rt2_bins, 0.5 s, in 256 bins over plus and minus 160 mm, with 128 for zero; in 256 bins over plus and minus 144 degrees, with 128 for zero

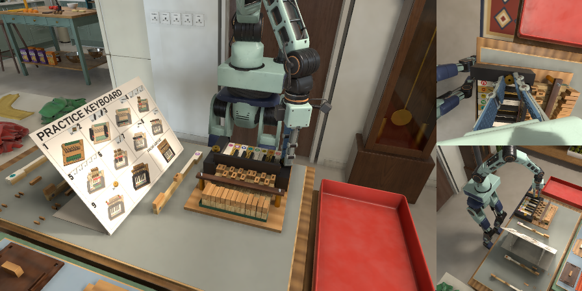R 429 247 103, 0 1 -100, 91 42 1, 23. Base. Camera 1150 294 579, -79 -30 -54, -35 94 0

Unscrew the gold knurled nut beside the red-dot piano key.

0 128 128 127 128 128 128 234 128 128 128
